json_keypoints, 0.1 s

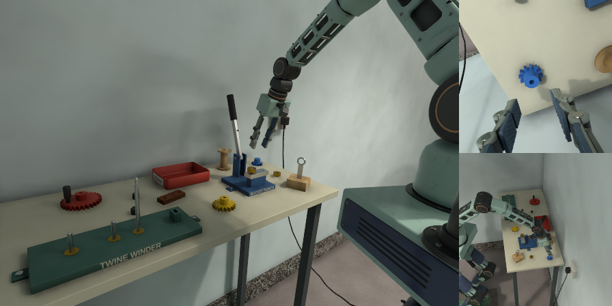R 651 113 91, 32 13 -94, -31 95 3, 45. Camera -257 454 316, 93 -23 -27, -23 -97 5
{"arm": {"points": [613.1, 97.0, 203.6, 661.3, 82.3, 90.0, 641.2, 143.6, 91.8]}}

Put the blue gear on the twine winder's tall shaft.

{"arm": {"points": [611.1, 97.7, 190.4, 662.9, 82.4, 78.5, 642.3, 143.5, 79.3]}}
